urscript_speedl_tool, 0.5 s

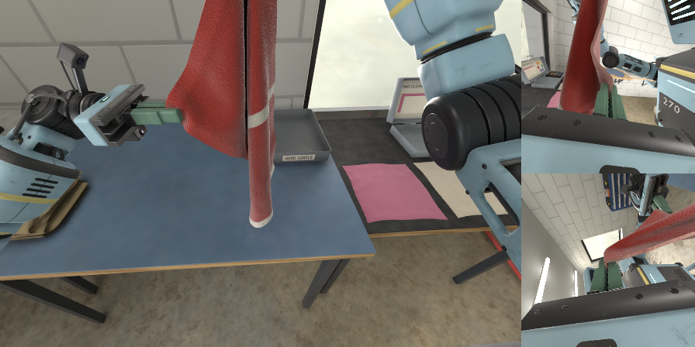R 8 -44 329, -87 18 -45, 16 98 8, 4. L -132 163 295, 99 -9 -14, -14 4 -99, 3. Base. Head -4 45. Camera 1336, 0 71 71, 100 0 0

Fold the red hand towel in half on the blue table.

speedl(in_tool([-0.006, 0.002, 0.005, 0.03, 0.16, 0.37]), a=5) # right
rq_move(242) # right
speedl(in_tool([0.047, 0.009, -0.052, 0.26, -0.35, 0.11]), a=5) # left
rq_move(252) # left
set_base([0.000, 0.000, 0.000])
set_head([0.00, 0.00])
